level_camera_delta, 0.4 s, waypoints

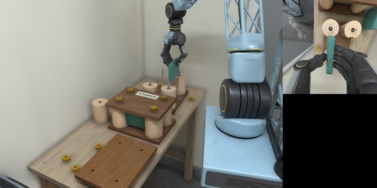R 169 499 1322, 1 100 -1, -90 1 43, 16, tips 0 -20 175, 30 20 178, 0 20 177, -30 20 178. Base. Camera 754, -1 47 88, 100 3 0

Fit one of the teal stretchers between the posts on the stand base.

R506545503502501504485t500524489i500486495m500486495r500486495
